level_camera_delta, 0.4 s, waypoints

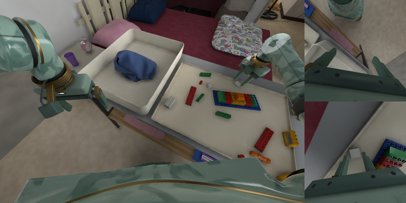R 496 476 417, 0 100 -1, 42 -1 -91, 41. L -213 317 170, 0 100 0, -100 0 -8, 110. Base. Camera 512, 0 86 51, 100 0 0

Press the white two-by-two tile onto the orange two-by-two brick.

R500506499500500500500 L500500500 B500500500
